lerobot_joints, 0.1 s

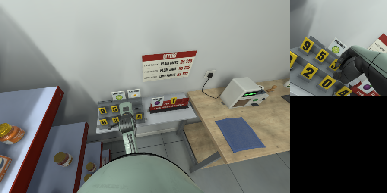R joints -9 -5 124 -6 -61 6, 589 81 143, 36 1 -93, 93 5 36, 19, tips 19 37 148, 28 75 150, 5 76 150, -16 76 145. Torso joints 774. Base. Head -6 49. Camera 107 -9 852, 65 -7 -75, -11 -99 0
{"j1.pos": -9.4, "j2.pos": -5.2, "j3.pos": 124.2, "j4.pos": -6.3, "j5.pos": -61.1, "j6.pos": 6.1, "grip.pos": 16, "thumb_x.pos": 19.1, "thumb_y.pos": 37.4, "thumb_z.pos": 148.5, "index_x.pos": 27.7, "index_y.pos": 75.2, "index_z.pos": 149.7, "middle_x.pos": 5.4, "middle_y.pos": 75.5, "middle_z.pos": 149.6, "ring_x.pos": -16.2, "ring_y.pos": 75.7, "ring_z.pos": 145.2, "t1.pos": 774.3, "forward.pos": 0.0, "left.pos": 0.0, "turn_left.pos": 0.0, "pan.pos": -6.3, "tilt.pos": 48.8}

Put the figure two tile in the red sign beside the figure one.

{"j1.pos": -17.9, "j2.pos": -5.5, "j3.pos": 121.8, "j4.pos": -14.2, "j5.pos": -59.8, "j6.pos": 15.1, "grip.pos": 16, "thumb_x.pos": 19.1, "thumb_y.pos": 36.9, "thumb_z.pos": 148.5, "index_x.pos": 27.7, "index_y.pos": 75.3, "index_z.pos": 149.7, "middle_x.pos": 5.4, "middle_y.pos": 75.6, "middle_z.pos": 149.6, "ring_x.pos": -16.1, "ring_y.pos": 75.1, "ring_z.pos": 145.4, "t1.pos": 774.3, "forward.pos": -0.1, "left.pos": 0.0, "turn_left.pos": 0.0, "pan.pos": -6.3, "tilt.pos": 48.8}
